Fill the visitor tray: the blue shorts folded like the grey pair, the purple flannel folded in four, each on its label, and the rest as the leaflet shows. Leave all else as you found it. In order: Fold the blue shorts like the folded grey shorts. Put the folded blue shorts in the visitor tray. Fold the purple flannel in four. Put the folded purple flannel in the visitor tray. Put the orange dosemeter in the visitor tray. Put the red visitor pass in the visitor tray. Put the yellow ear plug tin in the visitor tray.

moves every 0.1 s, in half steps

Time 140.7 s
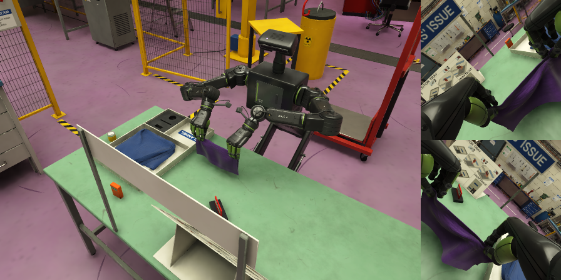C539 R485728540492599486454483413002t516534624i522550626m509552627r487547621l472548609e467713631 L521727508487599490578517561000t515467623i522451625m503454625r488453621l472451610e620681503

hold
hold
hold
hold
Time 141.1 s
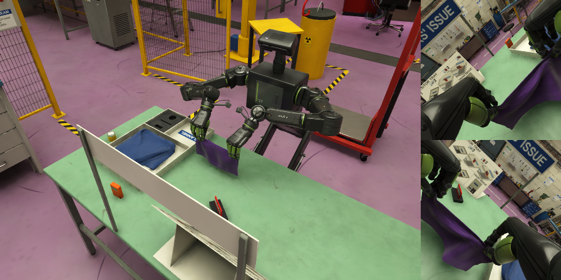C539 R485728540492599486454483413002t516534624i522550626m509552627r487547621l472548609e467713631 L521727508487599490578517561000t515467623i522451625m503454625r488453621l472451610e620681503

hold
hold
hold
hold
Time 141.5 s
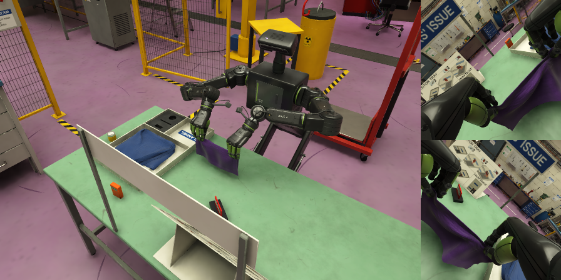C539 R485728540492599486454483413002t516534624i522550626m509552627r487547621l472548609e467713631 L521727508487599490577517561000t515467623i522451625m503454625r488453621l472451610e620681503

hold
hold
hold
hold
hold
